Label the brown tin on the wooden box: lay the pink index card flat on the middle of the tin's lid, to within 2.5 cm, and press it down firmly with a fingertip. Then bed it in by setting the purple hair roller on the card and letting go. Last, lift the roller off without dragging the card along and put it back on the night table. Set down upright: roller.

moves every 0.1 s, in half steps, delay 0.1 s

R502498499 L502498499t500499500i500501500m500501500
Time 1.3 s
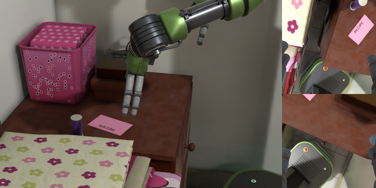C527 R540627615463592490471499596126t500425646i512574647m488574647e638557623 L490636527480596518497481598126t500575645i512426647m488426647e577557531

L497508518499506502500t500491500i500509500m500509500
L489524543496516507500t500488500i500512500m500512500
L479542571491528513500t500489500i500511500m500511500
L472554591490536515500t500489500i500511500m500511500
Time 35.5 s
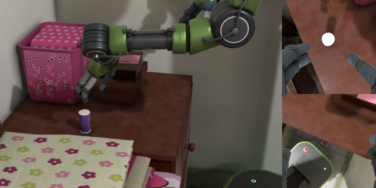C527 R540627614463592490471499596126t500425646i512574647m488574647e639592622 L463654564468591527564500577061t500540645i512461646m488461647e555590531

done
